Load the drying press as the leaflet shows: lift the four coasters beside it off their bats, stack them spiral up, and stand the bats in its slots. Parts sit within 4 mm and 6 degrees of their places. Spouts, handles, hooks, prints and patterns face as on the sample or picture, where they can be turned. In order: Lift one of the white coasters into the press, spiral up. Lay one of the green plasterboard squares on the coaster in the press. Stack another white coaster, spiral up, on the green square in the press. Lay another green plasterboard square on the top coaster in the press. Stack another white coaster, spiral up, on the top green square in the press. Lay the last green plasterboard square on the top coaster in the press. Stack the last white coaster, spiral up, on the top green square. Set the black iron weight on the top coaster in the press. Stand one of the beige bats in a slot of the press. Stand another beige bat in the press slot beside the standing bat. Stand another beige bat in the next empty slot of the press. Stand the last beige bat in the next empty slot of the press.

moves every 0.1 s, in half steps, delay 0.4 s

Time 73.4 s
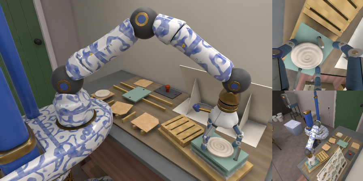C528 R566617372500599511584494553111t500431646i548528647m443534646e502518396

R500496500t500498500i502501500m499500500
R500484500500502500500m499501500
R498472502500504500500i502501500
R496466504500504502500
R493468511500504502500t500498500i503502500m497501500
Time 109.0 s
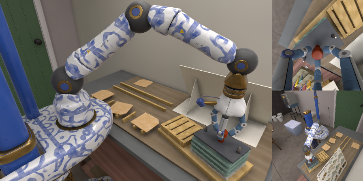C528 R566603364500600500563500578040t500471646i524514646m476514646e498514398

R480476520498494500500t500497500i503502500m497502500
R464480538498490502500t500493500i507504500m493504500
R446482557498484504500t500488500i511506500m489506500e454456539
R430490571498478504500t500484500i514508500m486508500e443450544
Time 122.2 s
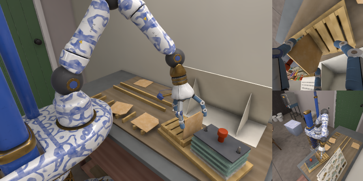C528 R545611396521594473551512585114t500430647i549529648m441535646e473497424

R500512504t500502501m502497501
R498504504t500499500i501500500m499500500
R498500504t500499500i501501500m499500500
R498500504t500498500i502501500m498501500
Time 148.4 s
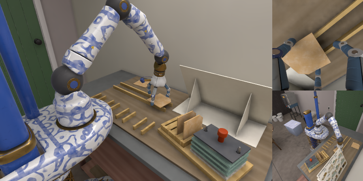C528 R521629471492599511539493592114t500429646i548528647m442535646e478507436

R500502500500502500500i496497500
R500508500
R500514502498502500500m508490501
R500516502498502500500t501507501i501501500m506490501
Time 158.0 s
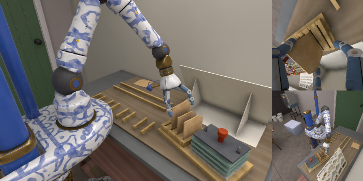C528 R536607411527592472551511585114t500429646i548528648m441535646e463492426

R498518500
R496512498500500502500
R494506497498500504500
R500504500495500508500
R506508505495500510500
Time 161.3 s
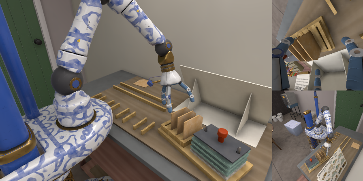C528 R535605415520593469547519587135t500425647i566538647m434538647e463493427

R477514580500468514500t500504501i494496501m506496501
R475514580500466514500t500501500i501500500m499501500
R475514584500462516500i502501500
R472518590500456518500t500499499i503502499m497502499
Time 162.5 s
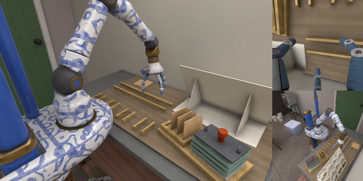C528 R520613467511597479469523592127t500429646i562536647m438536647e466501439

R472524594509452513500
R474524590509456511500
R477522584507460509500
R477522580507462509500
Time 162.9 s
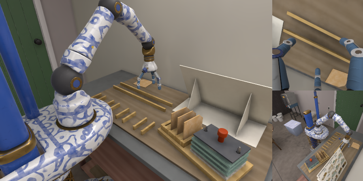C528 R513618489505599484432515572127t500429646i562536647m438536647e470509446

R478522578507466507500
R478522574507470507500
R478524574506474505500
R480524570506476505500
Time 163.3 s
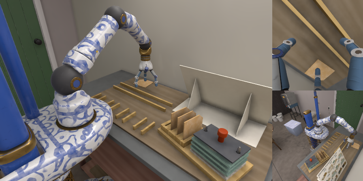C528 R508624508501599489412506546127t500429646i562536647m438536647e473520453

R482520558506482503500
R488516539504488502500
R494508521
hold
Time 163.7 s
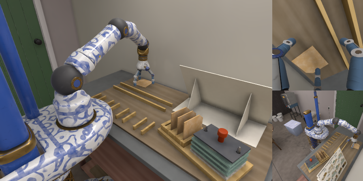C528 R503628524498600492403500525127t500429646i562536647m438536647e474533461

hold
hold
hold
R500506500
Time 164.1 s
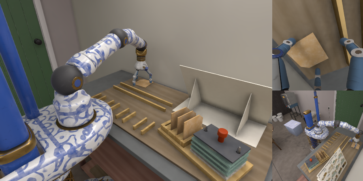C528 R500632533497600494401498515127t500429646i562536647m438536647e473543466

R498512500502500498500
R498518500
R500518498
R500518498
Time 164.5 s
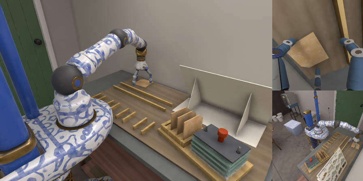C528 R500632534497600494401498515127t500429646i562536647m438536647e473543466

R500514500t500505500i497499500m502498500
Rt500510500i493496500m507496500
R502504502t500513500i489494500m511493500
Rt500498500i490494500m500499500
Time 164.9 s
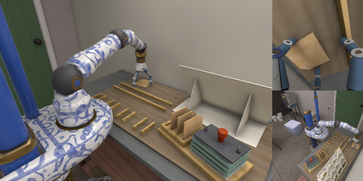C528 R500635533497600495401498515127t500429646i562536647m438536647e473544466

Rt500500501i498499501m504495502
R500502500t500503501i498499501m507493502
R502502500t500505501i499499501m508494502
Rt500508501i495497500m509494501
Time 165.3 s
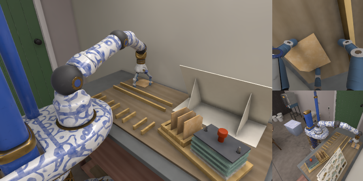C528 R500637534498600495401498515117t500434646i556532647m441536646e473545466

R500502500m510492501
R500500500
Rt500508500i497498500m510491501
R500500498t500510500i496497500m511491501
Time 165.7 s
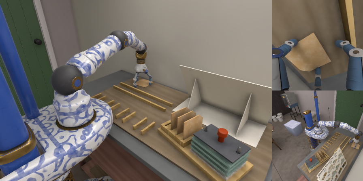C528 R500637534498600496401498515113t500433647i551530647m442535647e473546466

Ri496497500
hold
hold
Ri499500500
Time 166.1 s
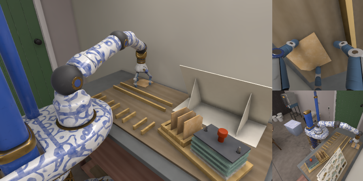C528 R500636534498600496401498515105t500437647i547528647m446533647e473546466

hold
R498500498
R498498498
R500494500498502500500
R500486500500504500500t500505500i501501500m506493500
R500482498500506500500t500504500i502501500
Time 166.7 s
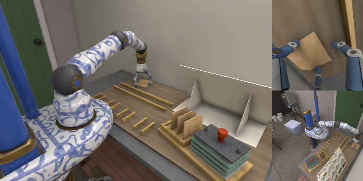C528 R500636534498600496401498515099t500439647i543525647m448533647e473546466

R501478492500508500500m504494500
R501478486500510500500i503501500
R503478476500514500500t500504500i502501500
R503478468500518500500
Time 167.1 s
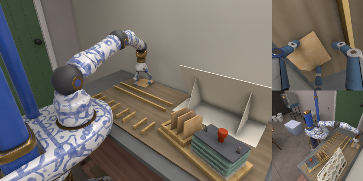C528 R500634534497600495401498517099t500439647i544525647m449533647e473545466

R504480462502524502500t500506500i499499500m506493500e498446478
R504482458502532502500t500507501i497499500m507493500e499446476
R505484454502538502500
R505486452500542502500i498499500
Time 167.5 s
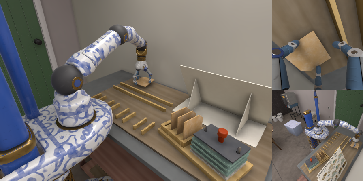C528 R501630530497600496403498526101t500438646i546527647m449532647e473539464

R506488446500548502500m506493500
R506488444500552502500t500506500i501500500m505493500
R506488440502556504500t500505500i502501500m504494500
R506490440499558506500t500504500i503502500m503494500
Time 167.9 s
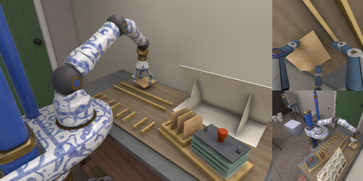C528 R502627521495600499413496548099t500438647i544526647m450533647e473527458

R506492440499558506500t500503500i503502500m502495500
R506494440499558506500
R506496442499554506500t500506501i499499500m505494501
R506498446497548506500i497498500m507493501
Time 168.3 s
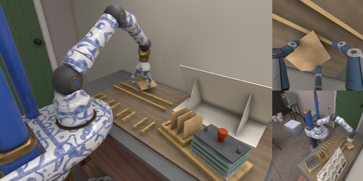C528 R503624510493600503438494578100t500438647i545526647m450533647e473517451

R505500452497540506500t500507501
R505502454499536506500t500507500m507493500
R505508452500534504500
R505512452498532504500
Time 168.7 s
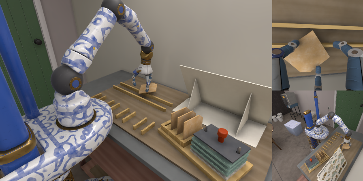C528 R504623497491599506475492596101t500438647i546527647m449532647e473509445

R504514460498524504500
R503510472500516504500t500506500i501500500m505493500
R500506486500508502500t500505500i501501500m504493500
R500500496i502501500m504494500
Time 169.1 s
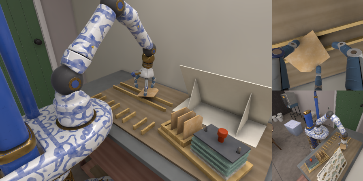C528 R505625487489599509501491600099t500438647i544525647m450533647e473506440

Rt500504500m503494500
hold
R500500500t500505500i499500500m505494500
R504504500503504506500t500506500m506493500
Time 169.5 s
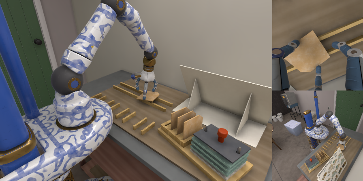C528 R505627482488599510512492599099t500438647i545526647m450533647e474505438

R506508499509506513500i499499500
R508508499512506517500
R508508499512506515500m505494501
R506504499507504509500t500501501i505503500m500496501
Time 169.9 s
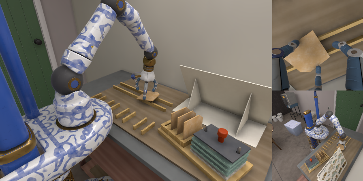C528 R506626482488599509512492599100t500438647i546526647m449532647e474505438

Rt500492501i514509500m491502501
R500500500t500489501i520512500m485506500
Rt500488500i516509499
Rt500492499i509505499
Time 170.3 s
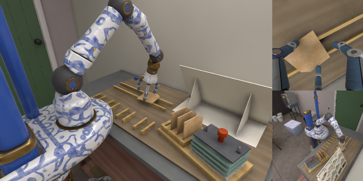C528 R507628482478596518518486597100t500438646i545526647m449533647e481508434

Rm497501499
hold
hold
hold
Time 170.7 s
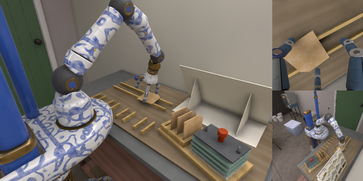C528 R507629482478596518518486597132t500426647i564537647m436538647e482508433

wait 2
R500492498502498502500t500498500i502501500m498501500
R502484496t500501500i500500499m501500500
R509482491504498504500i499500500m501500500
R516486486505496507500
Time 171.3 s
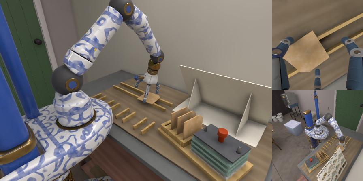C528 R507629482478596518518486597137t500423647i566538647m434538647e482508433

R518494484507496507500
R513504487507496507500
R507504493
R504502496
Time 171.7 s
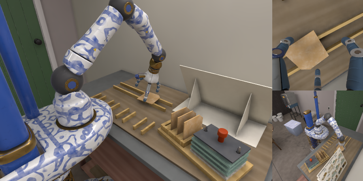C528 R508626481475595519517485597136t500424647i566538647m434538647e482507431

hold
hold
R500506500
R502514498500502500500
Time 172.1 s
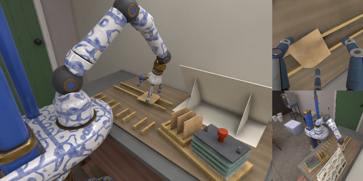C528 R511626479471593522515482597136t500424647i566538647m434538647e486509428

R502518498
R500518498t500502500i498499500m502499500
R500512500t500508500i494496500m507496500
R500506500t500511500i491494500m510494500
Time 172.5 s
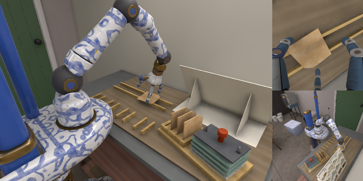C528 R511627479471593522515482597136t500424647i566538647m434538647e486509428

Rt500510500i491494500m509495500
R500502500t500497500i502501500m500499500
hold
R502502498m498497501
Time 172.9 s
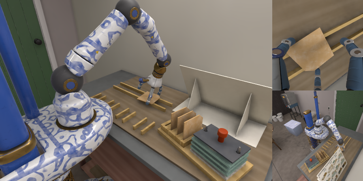C528 R511630479471593522516482597126t500429647i562536647m439536647e488511428

Rt500502501i499499500m502497501
R502500496
R500500498t500503500i498499500
hold
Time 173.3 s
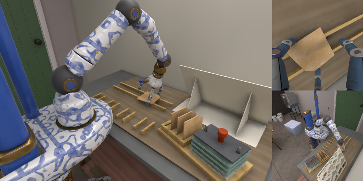C528 R511630479471593522516482597126t500427646i561535647m439536646e488512429

hold
R500490500
R500480500e488488501
R498470502e482482500
R493462505
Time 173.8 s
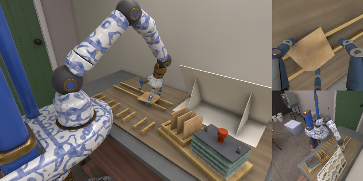C528 R511631478472593522516482597124t500428647i559534647m440535647e488512428

R491452507
R491444507
R493454505
R494470503
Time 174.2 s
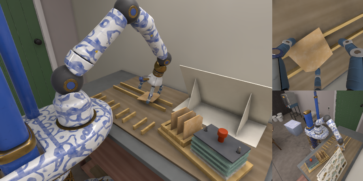C528 R511628478472593522516482597124t500428646i559534647m440535647e486510428

R496486504
R498494502
hold
hold
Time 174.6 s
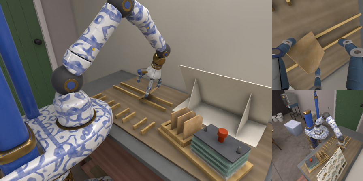C528 R509617480472593523516482597124t500428646i559534647m440535647e481504427

R496498504495500493500t500505501i495497501m507495501
R487496509488502485500t500508501i491495501m510493501
R474496519477500469500
R467496523470500461500t500509501i494497500m509491501
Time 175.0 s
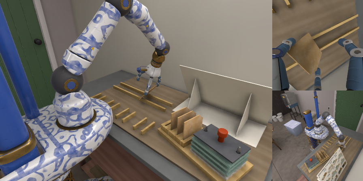C528 R509615480472593522516482597124t500428646i559534647m440535647e480503426

R469494523472500461500
R480490518477502469500
R489480509486502480500
R494470503493502491500m507489501
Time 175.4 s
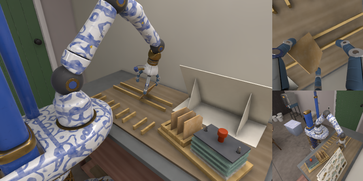C528 R507615482482597515515488598116t500430646i552530648m442536647e473500431

R501472490
R511482477498502498500
R521482452496506498500
R530476431494508495500
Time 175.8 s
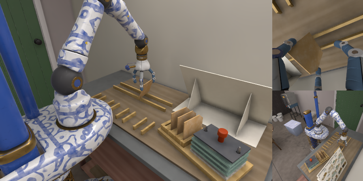C528 R503613485503600500515500599114t500430646i550529648m443536647e460498439

R540474412491512491500
R545474402489516489500
R545476398487520487500
R545478396488520485500
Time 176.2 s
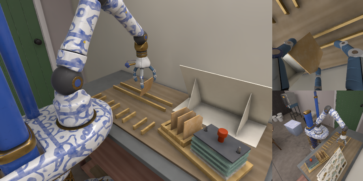C528 R505608480506600497517502599114t500430646i550529648m442536646e458495435

R546480394488520485500
R548484394488520485500
R548490394488520485500
R545494396488518485500m507488501
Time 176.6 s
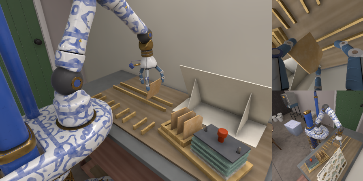C528 R513602460512599490528506596114t500430646i550529648m442536646e455490428

R542502404489514487500
R537512417493512489500
R526516442495508491500
R514516465
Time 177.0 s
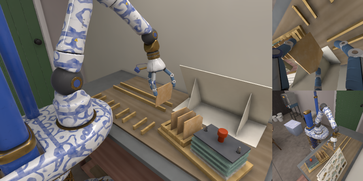C528 R523599438521596480542510590114t500430646i550529648m442536646e454487422

R505514487
R503516494
R500518498e506510519
R500518500e506510519
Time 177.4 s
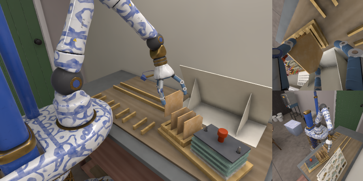C528 R531601421526593473551511585115t500430646i550529648m441535646e457488421

R500516502
R500514500
R500508500
hold
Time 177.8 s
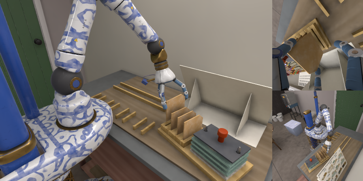C528 R531604418526593473551511585115t500430646i550529648m441535646e459489423

hold
R500506498
R500512498
R500516500
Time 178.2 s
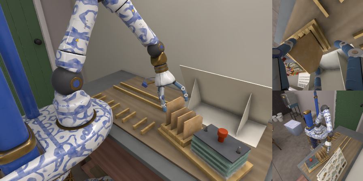C528 R531607419526592473551511585115t500430646i550529648m441535646e460491425

R498516502
R496512500498500502500
R494506497
R500506502495500506500
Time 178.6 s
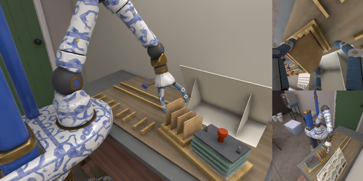C528 R531609418526592472551511585115t500430646i550529648m441535646e461491426

R504508504495500510500
R506514505495500510500
R504518502
R502520502
